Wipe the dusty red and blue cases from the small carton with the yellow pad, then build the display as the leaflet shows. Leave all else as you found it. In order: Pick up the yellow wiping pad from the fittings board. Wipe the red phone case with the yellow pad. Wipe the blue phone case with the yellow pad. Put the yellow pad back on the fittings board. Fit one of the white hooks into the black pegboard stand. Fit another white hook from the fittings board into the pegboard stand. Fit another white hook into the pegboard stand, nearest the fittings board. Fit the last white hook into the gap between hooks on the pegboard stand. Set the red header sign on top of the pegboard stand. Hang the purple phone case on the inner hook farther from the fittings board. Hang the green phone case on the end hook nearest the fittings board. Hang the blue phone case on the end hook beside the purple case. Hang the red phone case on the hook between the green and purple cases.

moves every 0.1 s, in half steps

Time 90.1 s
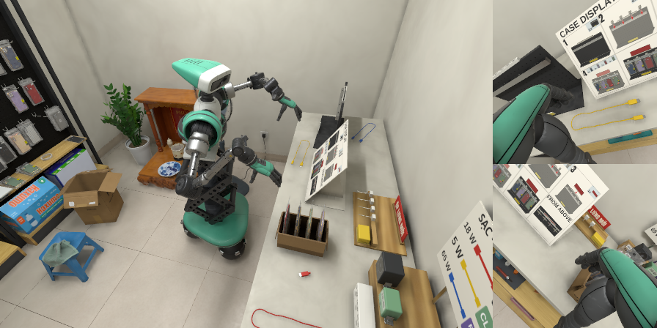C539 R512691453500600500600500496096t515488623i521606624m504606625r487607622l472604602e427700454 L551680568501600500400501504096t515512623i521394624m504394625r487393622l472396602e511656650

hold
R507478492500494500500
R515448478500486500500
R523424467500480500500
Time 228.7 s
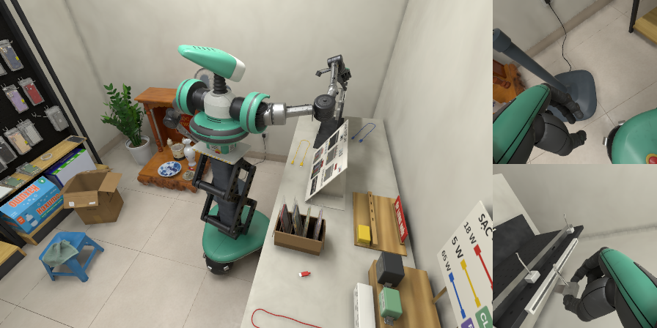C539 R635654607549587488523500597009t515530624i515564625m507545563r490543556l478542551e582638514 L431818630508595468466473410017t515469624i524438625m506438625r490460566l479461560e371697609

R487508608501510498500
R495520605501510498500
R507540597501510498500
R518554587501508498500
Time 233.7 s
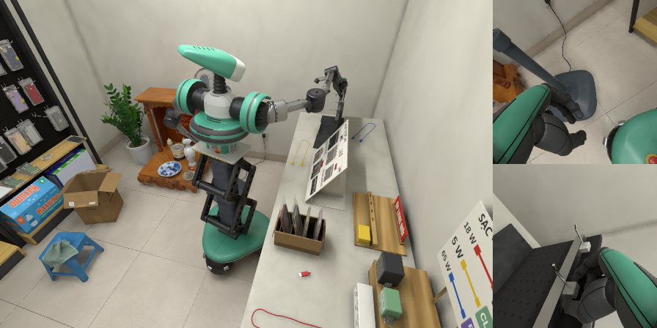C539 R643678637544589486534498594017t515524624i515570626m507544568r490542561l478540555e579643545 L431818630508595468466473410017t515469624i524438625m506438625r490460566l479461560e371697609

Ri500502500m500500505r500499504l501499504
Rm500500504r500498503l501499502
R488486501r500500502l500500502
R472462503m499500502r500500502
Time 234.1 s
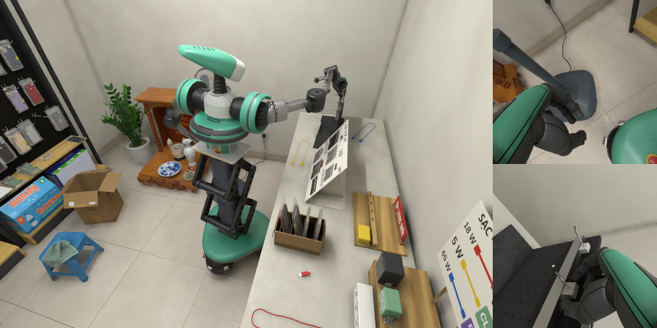C539 R642678637544589486534498594019t515523624i515571626m507543573r490540564l479539558e579643545 L431818630508595468466473410017t515469624i524438625m506438625r490460566l479461560e371697609

R456442491
R444436468m500500501
R435442449
R428452440e513484427
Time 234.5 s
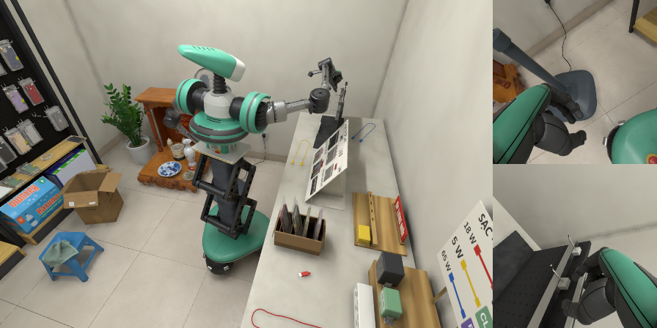C539 R629664630544589487534497594019t515523624i515571626m506543574r490540566l479539559e581639535 L431818630508595468466473410017t515469624i524438625m506438625r490460566l479461560e371697609

R426462436e509488430
R424468435e503490434
R422474435
R422476435
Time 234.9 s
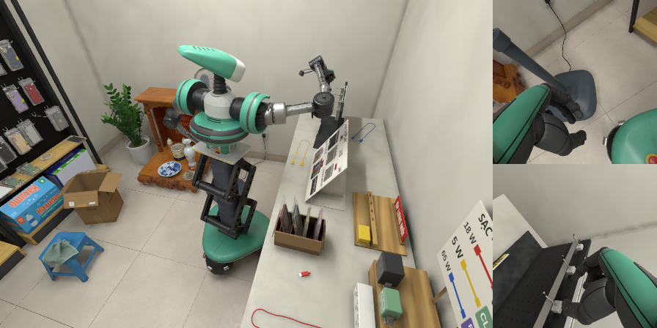C539 R615659618544589487534497594019t515523624i515571626m506543574r490540566l479539559e583638521 L431818629508595468466473410017t515469624i524438625m506438625r490460566l479461560e371697609

R422474435
R423476433
R438482448
R468492475
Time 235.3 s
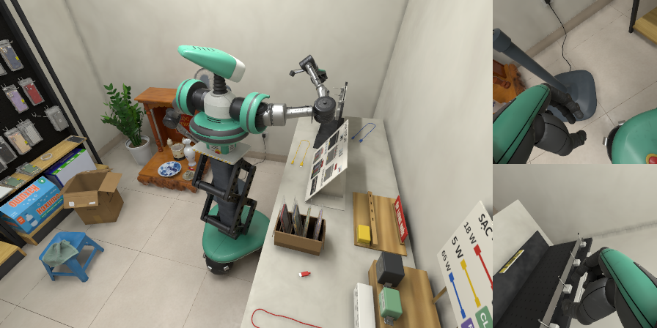C539 R599654605544589487534497594019t515523624i515571626m506543574r490540566l479539559e582638510 L431818629508595468466473410017t515469624i524438625m506438625r490460566l479461560e371697609

hold
hold
hold
hold
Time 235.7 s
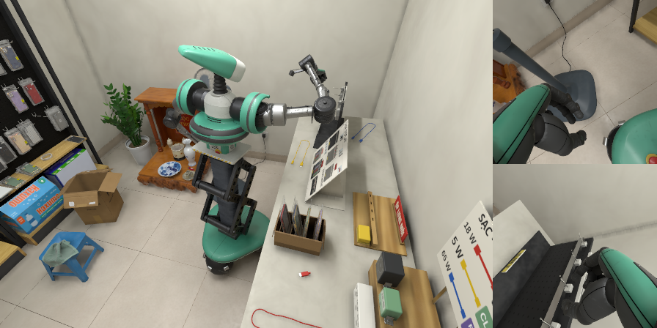C539 R599654605544589486534498594019t515523624i515571626m506543574r490540566l479539559e582638510 L431818630508595468466473410017t515469624i524438625m506438625r490460566l479461560e371697609

B499500499
B495499493
B486498480
B476496465
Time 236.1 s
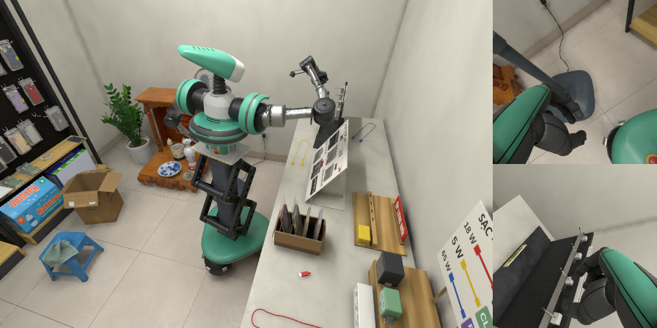C539 R600654598543589484537499593019t515523624i515571626m506543574r490540566l479539559e580638505 L433819628507594468463472411017t515469624i524438625m506438625r490460566l479461560e372697609

B466496451
B458495440
B452495432
R495496496 B449494427
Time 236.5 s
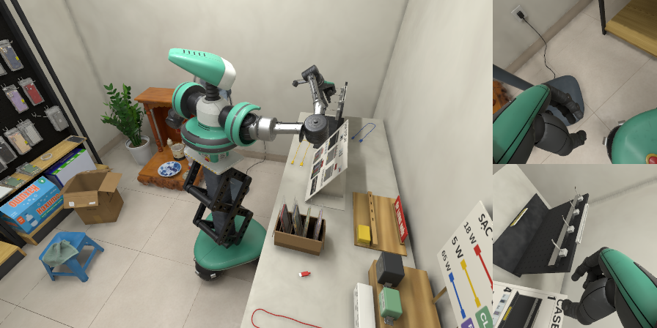C539 R599654560540589478551498586019t515523624i515571626m506543574r490540566l479539559e564638470 L439818616502595467450473418017t515469624i524438625m506438625r490460566l479461560e376697607

B448495425
B449495426
B452495430
B458495438
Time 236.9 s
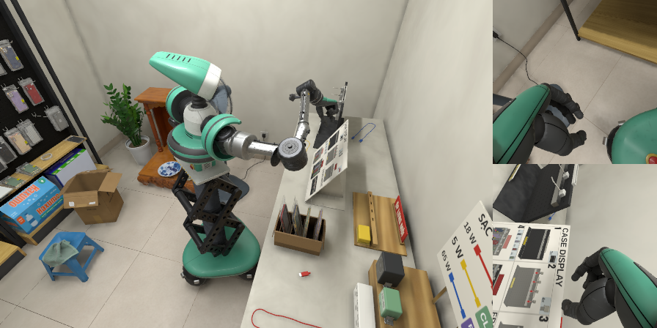C539 R587653505534589469570498571019t515523624i515571626m506543574r490540566l479539559e536638430 L445818598494595468432473432017t515469624i524438625m506438625r490460566l479461560e381697605

B465496449
B474496462
B483497476
B493499489
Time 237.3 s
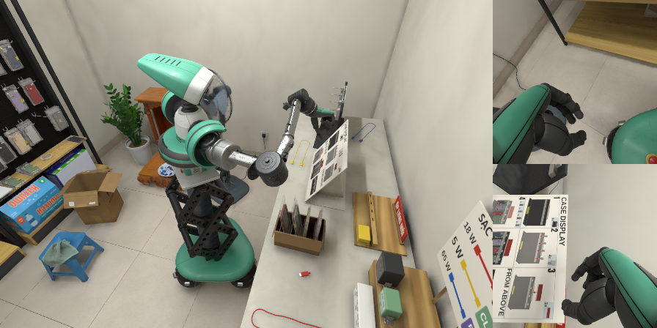C539 R578653483531589466577498564019t515523624i515571626m506543574r490540566l479539559e517638411 L446818590491595469425473439017t515469624i524438625m506438625r490460566l479461560e384697603

B499500493
B500499489
B497498479
B495498470
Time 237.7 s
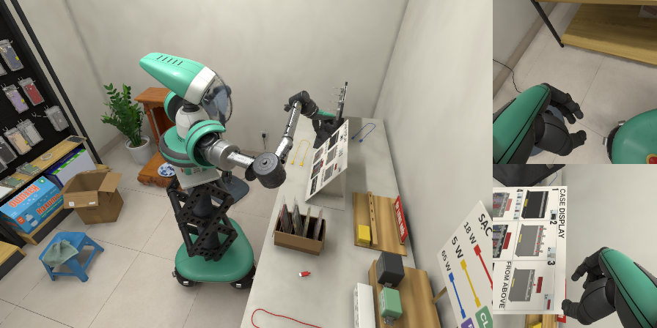C539 R578654478529589464579499561019t515523624i515571626m506543574r490540566l479539559e513638407 L450818589490594469423473443017t515469624i524438625m506438625r490460566l479461560e387697603

B493498462
B492497455
B492497447
B492497441
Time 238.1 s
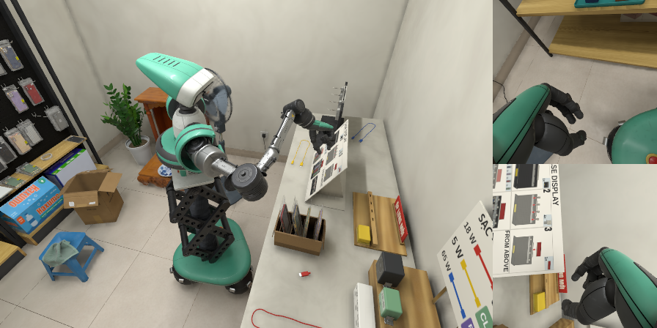C539 R571653457525589461586498551019t515523624i515571626m506543574r490540566l479539559e498638395 L458818583486595470416473452017t515469624i524438625m506438625r490460566l479461560e398697606

B490496435
B489496429
B488496424
B488496421
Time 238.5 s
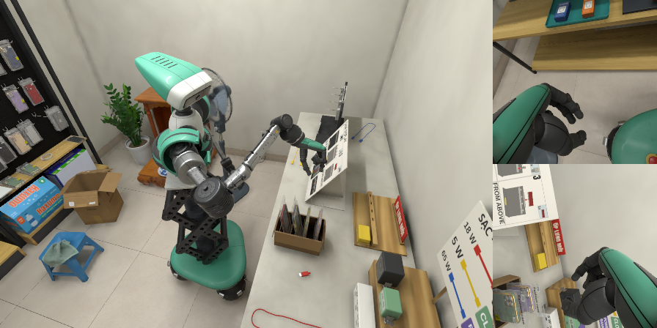C539 R556654426516589457595498532019t515523624i515571626m506543574r490540566l479539559e471638380 L470818572480595474409473470017t515469624i524438625m506438625r490460566l479461560e417697606

B487495418
B487495416
B487495415
B487496415
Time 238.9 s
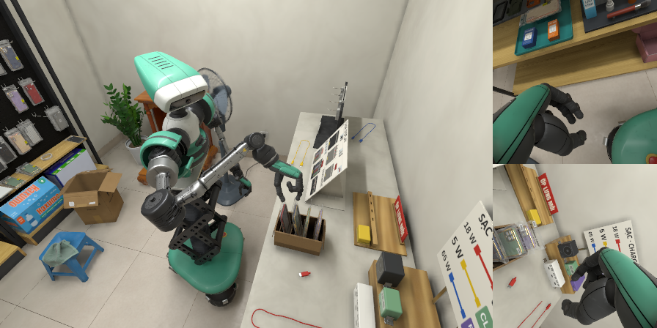C539 R526654389504589454600498506019t515523624i515571626m506543574r490540566l479539559e436638369 L483818553474595480404473496017t515469624i524438625m506438625r490460566l479461560e438697602

B487496415
B487495416
B488495419
B488496422
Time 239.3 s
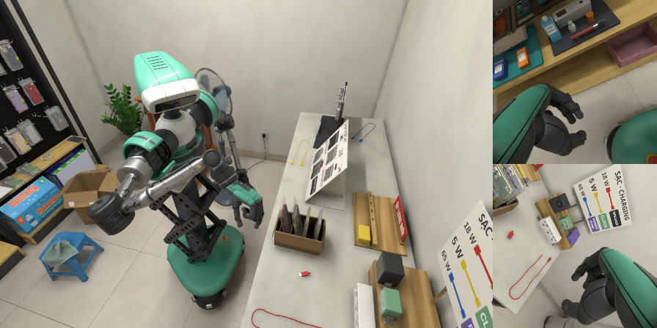C539 R492654365493589455598498481019t515523624i515571626m506543574r490540566l479539559e399638367 L490818535470595487406473519017t515469624i524438625m506438625r490460566l479461560e458697592

B489496426
B489496431
B490496437
B491497443
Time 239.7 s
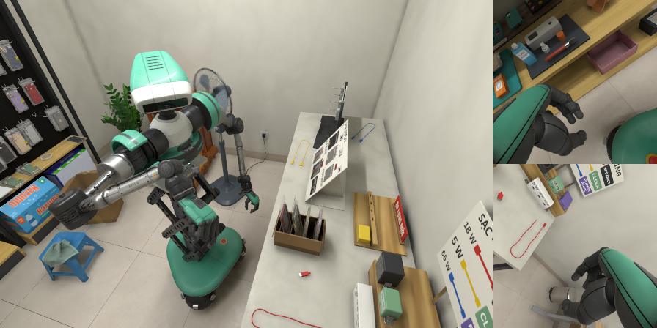C539 R460654352484589457593498462019t515523624i515571626m506543574r490540566l479539559e369638372 L492818519468595493411473537017t515469624i524438625m506438625r490460566l479461560e472697581

B493497450
B494498458
B495498466
B496498474
